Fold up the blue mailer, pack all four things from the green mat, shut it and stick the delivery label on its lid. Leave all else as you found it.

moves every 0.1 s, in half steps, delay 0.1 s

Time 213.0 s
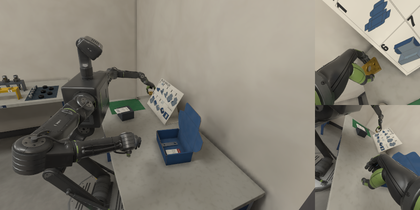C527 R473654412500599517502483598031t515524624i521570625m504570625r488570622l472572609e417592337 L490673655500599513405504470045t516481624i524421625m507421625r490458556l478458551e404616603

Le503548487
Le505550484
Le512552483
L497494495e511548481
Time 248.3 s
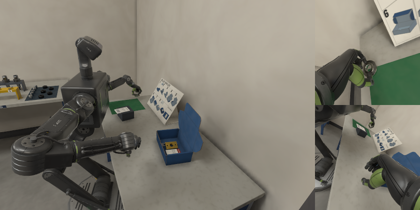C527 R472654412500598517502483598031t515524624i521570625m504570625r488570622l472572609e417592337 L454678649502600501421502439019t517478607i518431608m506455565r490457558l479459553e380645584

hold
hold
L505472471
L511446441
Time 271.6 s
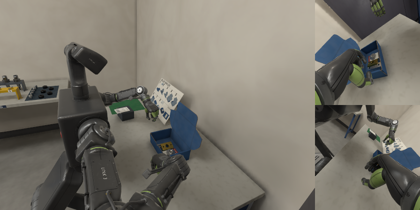C527 R507654380493598516464483592031t515524624i521570625m504570625r488570622l472572609e484592289 L495653487518596480438527573017t517475606i517430607m506456575r490460566l479461560e402640528

L470478499489488492500
hold
L500498500
hold
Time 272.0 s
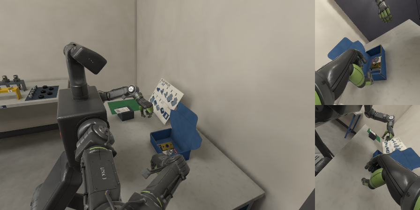C527 R507654380494598516464483592031t515524624i521570625m504570625r488570622l472572609e484592289 L490649486525594476434534566017t517475606i517430607m506456575r490460566l479461560e395639528

Li500500501
Lt513494503i499492505m500500505r500500501
Lt536476501i500471510m499489531r499500517l500501504
Lt547457490i503447502m497446550r496473548l497492529
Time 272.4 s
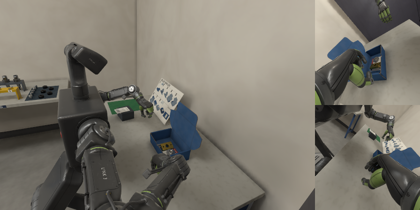C527 R507654380494598516464483592031t515524624i521570625m504570625r488570622l472572609e484592289 L490649487524594476434534566016t524473608i516425611m506457578r490460567l479461560e395639528

Lt536444475i508441486m498403529r491422546l486458544
Lt507443466i508458481m500403494r493402515l480426526
Lt491460473i507483488r496424484l482429499
Lt488479485i504495495m501489492r501474487l494461486
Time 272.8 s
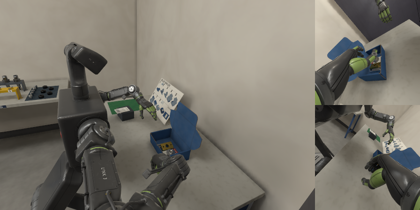C527 R507654380494598516464483592031t515524624i521570625m504570625r488570622l472572609e484592289 L490649486524594476434534566032t565403577i525360600m504351607r482367608l460395599e395639528

Lt493496499i503502502m500506505r501496497l500485489
Lt496508510i502508508m500550521r502523514l502502502
Lt490516517i502521517m500595498r505576509l508541514
Lt481520517i502526518m501595457r507597470l516577494
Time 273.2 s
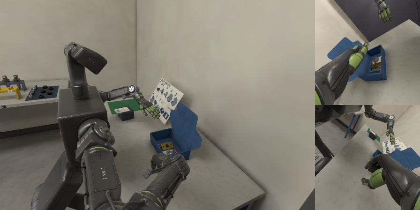C527 R507654380494598516464483592031t515524624i521570625m504570625r488570622l472572609e484592289 L490649487524594476434534566003t554405584i528369608m504404626r485392619l462394598e395639528

Lt480516510m502557442r505570444l516571462
Lt486509504r503525450l516534450
Lt493502500i500505502l506505473
Lt498503501m500500493r500500494l499500490
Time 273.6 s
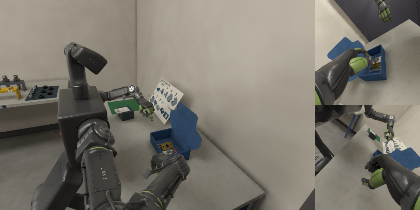C527 R507654380494598516464483592031t515524624i521570625m504570625r488570622l472572609e484592289 L490649487524594476434534566000t534420594i529388620m506461570r490463565l478463559e395639528

Rt501500500i500501500 Lm500499495r500499495l500500497
Rt515505501i501512501m500505502r500501500
Rt540525492i502538496m500526504r499512502l499504500 Lt500501500
Rt550545477i504559482m500550499r497540499l494519497 Lt499500500
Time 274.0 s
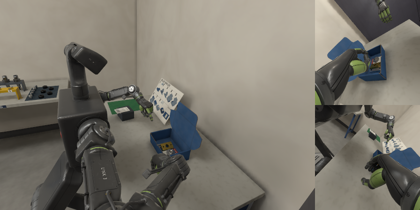C527 R507654380494598516464483592034t524526625i522577626m504573626r487571622l472572609e484592289 L490649487524594476434534566000t533422595i529390621m506460564r490462559l478463555e395639528

Rt536559461i504553477m501570479r496557488l490535489
Rt502560455i503532481m501555474r497553480l490540480
Rt489538470l494529481
Rt488516489i501506494m500505496r499512491l498513489
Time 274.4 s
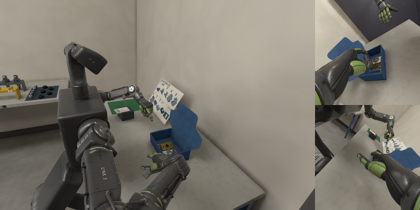C527 R507654380494598516464483592033t568595579i526638603m504647608r483633609l462612595e484592289 L490649487524594476434534566000t532422594i529390621m506460564r490462559l478463555e395639528

Rt493501502i501500499m500490509r499505495l499506494
Rt495492511i502492507m500445522r501477513l500494505
Rt489486516i502479516m500402497r505423511l506456517
Rt481481515i502480513m501407455r507401472l515422496
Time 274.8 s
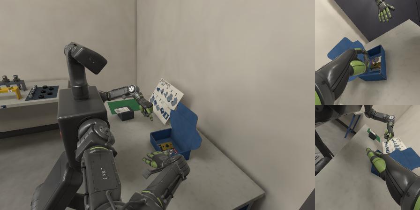C527 R507654380494598516464483592000t554595585i528628612m502592626r485608619l462607597e484592289 L490649487524594476434534566000t532422594i529390621m506460564r490462559l478463555e395639528

Rt479486510i501486508m503447442r505429444l516429462
Rt486491503i501495502r502475446l518465453
Rt494497499i501498500l507494473
Rt499497500i501500500m500500494l500500492
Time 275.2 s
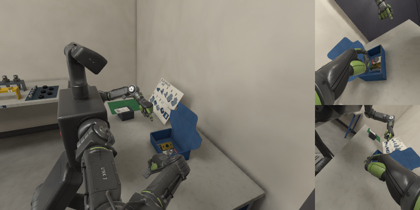C527 R507654380494598516464483592000t533581594i529609623m506539569r490538561l479537559e484592289 L490649486524594476434534566000t532422594i529390621m506460564r491462559l478463555e395639528

R503496505t500497501i500502499m500501495r500500498l500500497 L502498499499498498500
R520486535t500499501i500502498 L516490501494490487500
R537474566t500499500l500500498 L530480501491482478500
R547468582502502499500l500500498 L538476501488478472500
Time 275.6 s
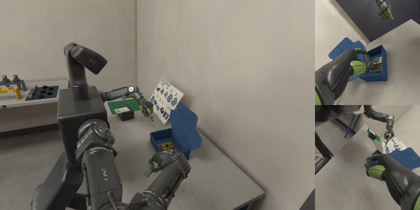C527 R510652385493598516464482592000t533579595i528608623m506540564r490538559l478537556e491599292 L492648486531592474433540562000t532422594i529390621m506460564r490462559l478463554e394640527

R546468580505506497500 L541476502488478470500
R536474563514512497500l500501499 L538476501488478470500
R525480546524518495500 L538476499489478470500
R520482535529522495500 L537474497489478470500
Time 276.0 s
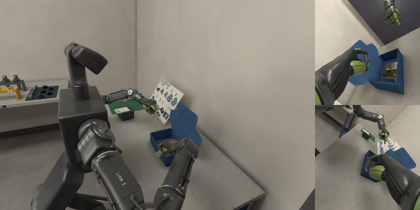C527 R519647400495597524470476592000t533578594i528607624m506540564r490538559l478537555e500607299 L502642487553580473434559546000t532422594i529390621m506460564r490462559l478463554e393647522

R519482533529524495500 L537474497490478471500
R520484537529524495500 L538478497488478472500
R521486539528522493500 L541478497488478470500
R521486539528522493500 L541478497488478470500
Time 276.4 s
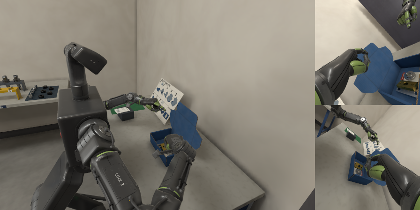C527 R524643409505590543484458589000t533578594i528607624m506540564r490538559l478538555e499607298 L512637486573565477442576530000t532422594i529390621m506460564r491462559l478463554e396656514

R520486537529522495500 L539478498490478471500
R519486538529522495500 L539478498490476471500
R518486536527522496500 L538478497488478472500
R515488530522520496500 L532482497490482476500
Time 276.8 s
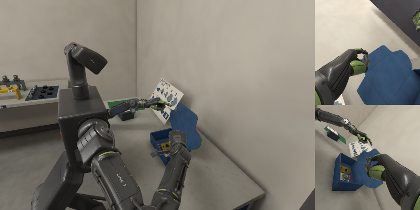C527 R529640418516579559496440580000t533578594i528607624m506540564r490538559l478538555e500610299 L521631486588546486456589514000t532422594i529390621m506460564r491462559l478463554e404668499

R511488526518514496500e513498509 L524488499493486481500
R505488524518510496500e516486514 L522490500495488485500
R510488524519514497500e521482516 L529490504494486483500
R517488530522520496500e526494521 L548492512493486481500
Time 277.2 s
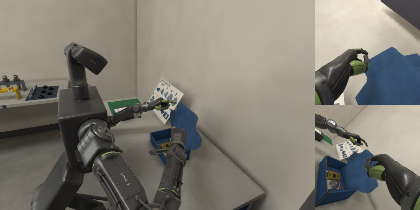C527 R532637424525569568502430571000t533578594i528607624m506540564r490538559l478538555e503608302 L528628486594533493468594505000t532422594i529390621m506460564r491462559l478463554e410672489

R520488537524522495500 L568498520494488483500
R520490539527522496500 L583506533
R520488541527524496500 L576510536
R519488542526524494500 L539506525
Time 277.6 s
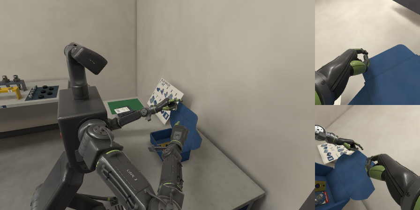C527 R537634431538555575510417555000t533578594i528607624m506540564r490538559l478538555e510613309 L544629491597524499476597500000t532422594i529390621m506460564r491462559l478463554e422668495

R517486543528522493500
R513484540528522493500
R518486540529522495500
R520486541529522495500
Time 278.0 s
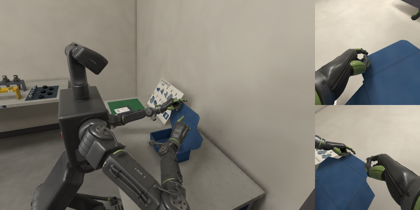C527 R542631440552537577515408535000t533578594i528607624m506540564r490538559l478538555e516623321 L547629493597524499476597500000t532422594i529390621m506460564r491462559l478463554e423667496

R529488546524520495500
R549492554514514497500
R569496558508508498500
R581504551
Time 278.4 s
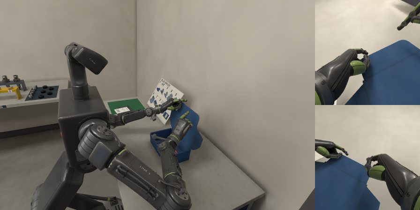C527 R552629451562525574516403519000t533578594i528607624m506540564r490538559l478538555e520631336 L547629493597524499476597500000t532422594i529390621m506460564r491462559l478463554e423667496

R571508536e516496546
R539504516e509494522
Lm499499500
hold
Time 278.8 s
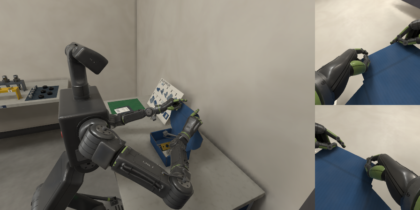C527 R564630458563524574516403518000t533578594i528607624m506540564r490538559l478538555e522631342 L547629494597524499476597500000t532422594i529390621m505460564r491462559l478463554e423667496

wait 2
Lm501501500
R498498501
R496496502 L496496500
hold
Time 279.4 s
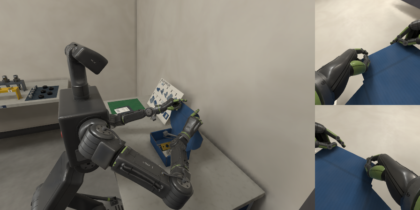C527 R564630458563524574516403518000t533578594i528607624m506540564r490538559l478538555e522631342 L547629494597524499476597500000t532422594i529390621m506460564r491462559l478463554e423667496

hold
hold
R497506499 L500506500
R496516497 L500514500
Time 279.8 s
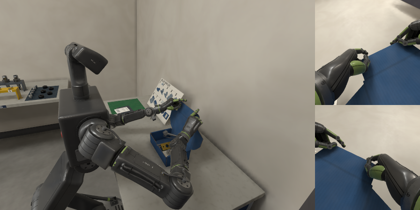C527 R564631458563524574516403518000t533578594i528608623m506540564r490538559l478538555e522631342 L547630494597524499476597500000t532422594i529390621m506460564r491462559l478463554e423667496

R498520496i501503498 L498518501
R496522497i500501498 L497516499
R485518492i500500499 L486510494
R471514486i500499499 L473504486
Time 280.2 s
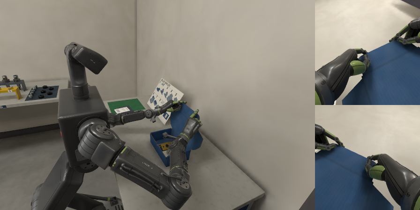C527 R562633457563523574515403517000t533578594i529615620m506540564r490538559l478538555e521632341 L546633493597523499477597500000t532422594i529389620m506460564r491462559l478463554e421666498

R462512483i500490501 L466500481i499502501
R462514483i500493500 L464502482i499502501
R465514484 L465504484i499503502
R465512484i501498499 L465506484
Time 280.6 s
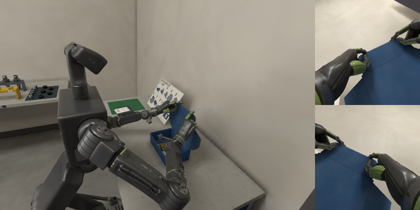C527 R554634453563524574516403518000t533578594i529615618m506540564r490538559l478538555e520634337 L537633489597523499477597500000t532422594i529385619m506460564r491462559l478463554e415670493

R463512485i500495500 L467510483i500505503
R462516483i500494502e493502486 L468512485i499507503
R463518485i500492503 L468516485
R466522486i500491504 L471520486i499509504
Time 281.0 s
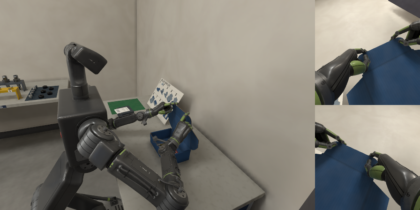C527 R547636450563523574516403517000t533578594i530617615m506540564r490538559l478538555e518634335 L530635486597522499478597500000t532422594i530383618m506460564r491462559l478463554e407672490

R468526485i500490505 L473526486i499510504
R469530486i500488506 L474530488
R471534487i499487507 L476534487i498512505
R475536490i499487507 L479534488i498513505
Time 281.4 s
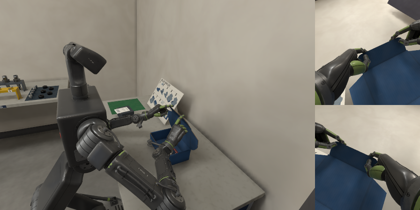C527 R541640447563523574516403517000t533578594i530614618m506540564r490538559l478538555e516637332 L524639483597523499477597500000t532422594i529387620m506460564r491462559l478463554e400673489

R477532489i499490505 L479530490i498513504
R475532490i499490504 L479530490
R478532491497500499500 L479530490
R483528493497498499500 L481528494501502502500i499505501
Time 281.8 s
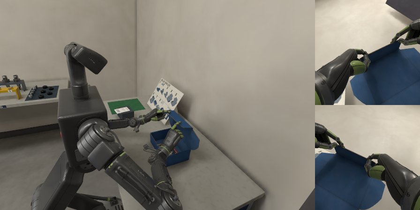C527 R537647445563524574515403518000t533578594i529606623m506540564r490538559l478538555e513640331 L520646481597524499476597500000t532422594i528397623m506460564r491462559l478463554e394672490

R499512494492490506500i500496501 L494510505501510511500i500504501
R511494495486484512500i500497501 L503492514501516520500i500503501
R501496488480488514500i499498501 L491496509501512524500
R479512481478494515500i499499501e501468470 L474512497502504526500i500498499
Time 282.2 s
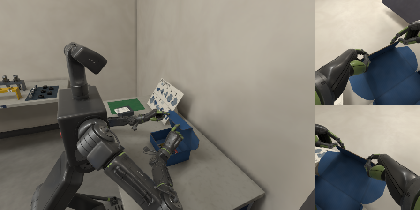C527 R537649444555535576520406528000t533578594i529606623m506540564r490538559l478538555e514635326 L519648483593535492465594503000t532422594i528398624m506460564r491462559l478463554e392669496

R471522477477498516500i499499501 L464522491502500526500i500497499e474524439
R472524480477500516500 L466522490503500528500e481524436
R479528484474502520500i499498501 L473526495503500532500i499499500e493522441
R485526487474500520500i499498501 L479526499503500532500i500498500e504516454
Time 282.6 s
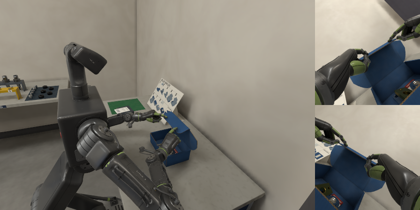C527 R530655439548556567533417546000t533578594i529611622m506540564r490538559l478538555e514630322 L511654481582557492444582505000t532422594i528393622m506460564r491462559l478463554e388674483

R491516491484500512500i499498501 L489518501501500520500i500498499
Ri499497501 Li500499500
R500502500498500501500 L498500501501500502500
R501500502i499496501
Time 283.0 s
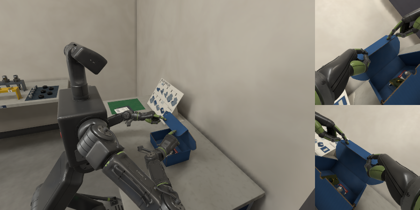C527 R530657438546561565536421550000t533578594i529612621m506540564r490538559l478538555e514629321 L510656481579561493439579505000t532422594i529389621m506460564r491462559l478463554e389675480

Ri499496501 Li500501500
Li500500499
Ri499494501 Li500501500
Ri498493502
Ri498492502
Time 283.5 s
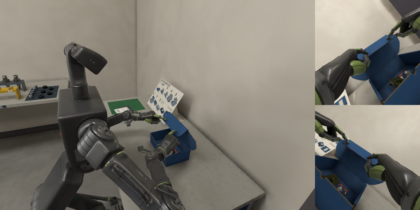C527 R530657438546561564535421550000t533578594i529611620m506540564r490538559l478538555e514628321 L510656481579561493439579506000t532422594i529389621m506460564r491462559l478463554e389675480

hold
R498496496i499493502 L496494502
R492474475i499492502 L476472510
R487454451i499492502 L453454523
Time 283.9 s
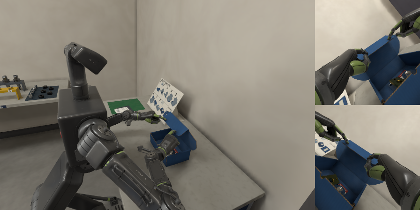C527 R529655436545562564536421550000t533578594i528607621m506540564r490538559l478538555e513627318 L509654482579561493439579505000t532422594i529390621m506460564r491462559l478463554e387674481

R497460430502502499500i500497501 L442462545501498497500
R512482420504504498500i501503500 L444484563500496496500
R525498416504506496500i501505499 L451500576499494494500e427446561
R535506422506508495500i501505499 L462508581499494494500e434436566
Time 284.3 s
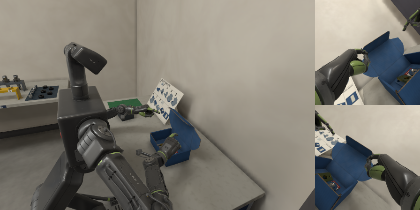C527 R531651419548560564536420548000t533578594i528606622m506540564r490538559l478538555e504617304 L497649494580559495441581504000t532422594i529390621m506460564r491462559l478463554e374666492

R553518445506508495500i501504499 L492520578501494493500e462434577
R570530470506508495500 L524530571500492491500e496424600
R581538491504508496500i500501500 L546540566498490492500e529422608
R582540504504508496500 L555542562501492493500e552440586
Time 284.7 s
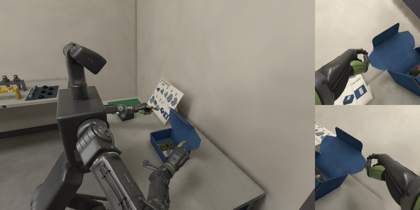C527 R545656411554555564535416542000t533578594i529610621m506540564r490538559l478538555e502616302 L500655510584555499445584500000t532422594i529390621m506460564r491462559l478463554e372649513

R581538511506508495500 L558540558501492493500e563474551
R580536516506508495500 L562534549501492493500e569502526
R575524530 L571524536500494496500e576520509
R565510541501504497500 L575512521500496496500
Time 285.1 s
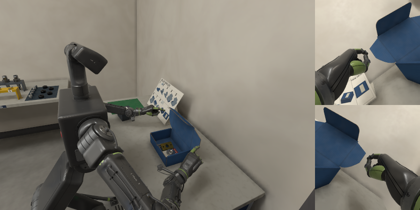C527 R563664415558551563535414537000t533578594i529610621m506540564r490538559l478538555e508624311 L515663521586551503450586498000t532422594i529390621m506460564r491462559l478463554e387647520

R539502530 L549504509
R512500510 L514500502500500500500
hold
R495494498502500499500 L494496496
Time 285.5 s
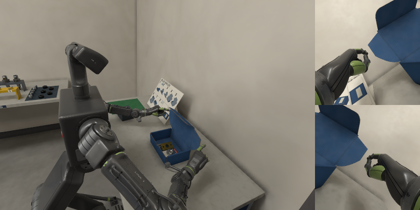C527 R568664419559550563534414537000t533578594i529610621m506540564r490538559l478538555e511626315 L521663522587550504450587498000t532422594i529390621m506460564r491462559l478463554e393649520

hold
hold
hold
hold
